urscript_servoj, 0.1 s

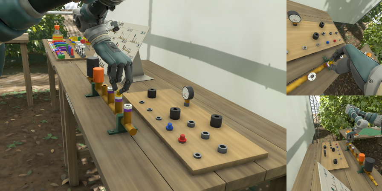R joints 119 38 -118 134 -97 101 -28, 399 -153 127, -1 0 -100, 46 -89 0, 13, tips 14 32 124, 24 58 125, 6 62 125, -10 42 56, -22 42 51. Torso joints 662. Base. Camera 94 -815 369, 48 81 -34, 87 -49 4
servoj([2.0797, 0.6683, -2.0657, 2.3442, -1.6869, 1.7654, -0.4866])
rq_move(221)
set_thumb([0.014, 0.032, 0.124])
set_index([0.024, 0.058, 0.125])
set_middle([0.006, 0.062, 0.125])
set_ring([-0.010, 0.042, 0.056])
set_little([-0.022, 0.042, 0.051])
set_torso([0.662])
set_base([0.000, 0.000, 0.0000])

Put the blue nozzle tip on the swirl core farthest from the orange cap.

servoj([2.1240, 0.7517, -2.0685, 2.3424, -1.7378, 1.7491, -0.6602])
rq_move(170)
set_thumb([0.014, 0.023, 0.124])
set_index([0.024, 0.071, 0.125])
set_middle([0.006, 0.070, 0.125])
set_ring([-0.010, 0.042, 0.060])
set_little([-0.022, 0.041, 0.055])
set_base([0.000, 0.000, -0.0001])
